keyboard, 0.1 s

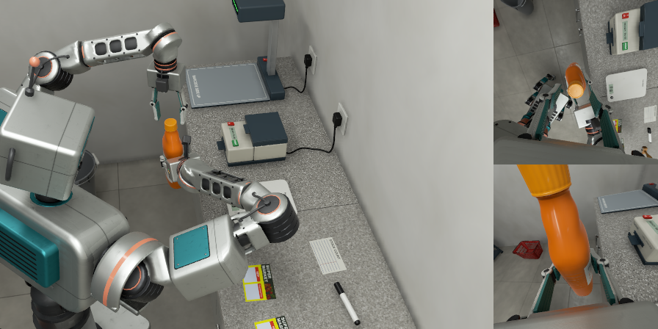R -205 1236 1313, -33 50 80, 93 0 37, 58. L -205 1065 1316, 0 100 0, 98 0 -21, 68. Camera 1364, 2 69 72, 100 -3 0

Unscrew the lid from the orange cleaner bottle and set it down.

R> x5 L> f4 x8
